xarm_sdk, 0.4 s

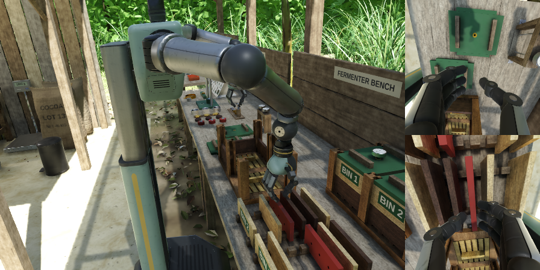R 414 -351 120, -6 -2 -100, -99 -10 6, 21, tips 0 -20 145, 23 18 146, 0 18 147, -23 18 146. L 405 432 219, 0 1 -100, 99 10 0, 24, tips 0 22 145, 23 -20 147, 0 -20 147, -23 -20 147. Base. Camera 152 -1165 690, 2 93 -38, 99 -6 -8
right.set_servo_cartesian([414.0, -350.9, 120.5, 176.7, -0.7, -84.2])
right.set_gripper_position(142)
right.move_thumb(0.0, -20.3, 145.2)
right.move_index(23.0, 18.3, 146.4)
right.move_middle(0.0, 18.4, 146.8)
right.move_ring(-23.0, 18.3, 146.3)
left.set_servo_cartesian([404.8, 432.2, 218.6, 179.8, -0.5, 95.9])
left.set_gripper_position(162)
left.move_thumb(0.0, 21.8, 144.9)
left.move_index(23.0, -19.8, 146.7)
left.move_middle(0.0, -19.8, 146.7)
left.move_ring(-23.0, -19.9, 146.8)
base.move(0.0, 0.0, 0.0)

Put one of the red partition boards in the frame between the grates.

right.set_servo_cartesian([414.3, -349.1, 120.1, 176.8, -0.7, -84.2])
right.set_gripper_position(140)
right.move_thumb(0.0, -20.2, 145.3)
right.move_index(23.0, 18.0, 146.3)
right.move_middle(0.0, 18.5, 146.8)
right.move_ring(-23.0, 17.6, 146.2)
left.set_servo_cartesian([404.5, 432.3, 218.7, 179.8, -0.5, 95.9])
left.set_gripper_position(159)
left.move_thumb(0.0, 21.7, 144.9)
left.move_index(23.0, -20.6, 146.8)
left.move_middle(0.0, -20.6, 146.8)
left.move_ring(-23.0, -20.6, 146.8)
base.move(0.1, 0.0, 0.0)
